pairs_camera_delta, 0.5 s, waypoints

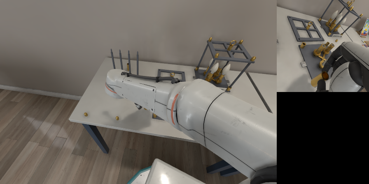R 49 66 667, 3 63 77, 87 -40 29, 7, tips 24 45 154, 25 85 157, 9 62 94, -14 58 83, -31 58 76. Base. Head 27 49. Camera 1487, 0 -65 -76

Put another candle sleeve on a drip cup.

position x=+110 y=-49 z=-6 rotation rx=+0.1 ry=+0.4 rz=-0.2 grip=-7 thumb thumb_x=+0 thumb_y=+7 thumb_z=-2 index index_x=+1 index_y=-7 index_z=-4 middle middle_x=+0 middle_y=+2 middle_z=-4 ring ring_x=+0 ring_y=+2 ring_z=-4 little little_x=+0 little_y=+1 little_z=-3 | base forward=+0 left=+0 turn_left=+0.0
